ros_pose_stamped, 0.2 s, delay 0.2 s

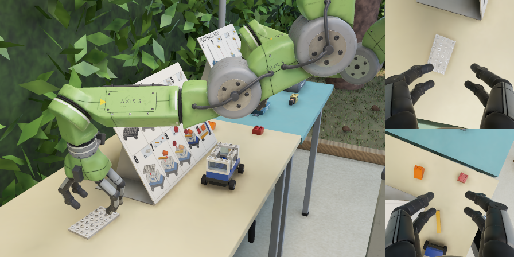R 429 -256 141, 17 -28 -95, -85 -53 0, 60, tips 18 -38 147, 18 38 146, -18 38 147, -18 -38 147. L 472 386 89, 7 -18 -98, -93 -36 0, 70, tips 18 48 147, 18 -38 140, -18 -39 141, -18 39 141. Base. Camera -162 934 629, 51 -76 -40, -83 -56 0
right_pose: {position: {x: 0.4290, y: -0.2563, z: 0.1409}, orientation: {x: 0.862, y: -0.480, z: 0.144, w: 0.081}}
right_gripper: {position: 0.0596}
right_thumb: {thumb_x: 0.0185, thumb_y: -0.0377, thumb_z: 0.1467}
right_index: {index_x: 0.0184, index_y: 0.0379, index_z: 0.1464}
right_middle: {middle_x: -0.0184, middle_y: 0.0375, middle_z: 0.1466}
right_ring: {ring_x: -0.0184, ring_y: -0.0376, ring_z: 0.1467}
left_pose: {position: {x: 0.4725, y: 0.3860, z: 0.0887}, orientation: {x: 0.820, y: -0.564, z: 0.081, w: 0.057}}
left_gripper: {position: 0.0700}
left_thumb: {thumb_x: 0.0184, thumb_y: 0.0480, thumb_z: 0.1470}
left_index: {index_x: 0.0184, index_y: -0.0380, index_z: 0.1402}
left_middle: {middle_x: -0.0184, middle_y: -0.0386, middle_z: 0.1407}
left_ring: {ring_x: -0.0184, ring_y: 0.0386, ring_z: 0.1412}
base: {forward: 0.0000, left: 0.0000, turn_left: 0.000}

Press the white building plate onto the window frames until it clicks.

right_pose: {position: {x: 0.4292, y: -0.2563, z: 0.1409}, orientation: {x: 0.862, y: -0.480, z: 0.144, w: 0.081}}
right_gripper: {position: 0.0599}
right_thumb: {thumb_x: 0.0185, thumb_y: -0.0378, thumb_z: 0.1467}
right_index: {index_x: 0.0184, index_y: 0.0383, index_z: 0.1465}
right_middle: {middle_x: -0.0184, middle_y: 0.0379, middle_z: 0.1467}
right_ring: {ring_x: -0.0184, ring_y: -0.0379, ring_z: 0.1467}
left_pose: {position: {x: 0.5135, y: 0.3558, z: 0.0593}, orientation: {x: 0.753, y: -0.658, z: 0.015, w: 0.011}}
left_gripper: {position: 0.0536}
left_thumb: {thumb_x: 0.0184, thumb_y: 0.0372, thumb_z: 0.1447}
left_index: {index_x: 0.0184, index_y: -0.0293, index_z: 0.1358}
left_middle: {middle_x: -0.0184, middle_y: -0.0294, middle_z: 0.1360}
left_ring: {ring_x: -0.0184, ring_y: 0.0293, ring_z: 0.1356}
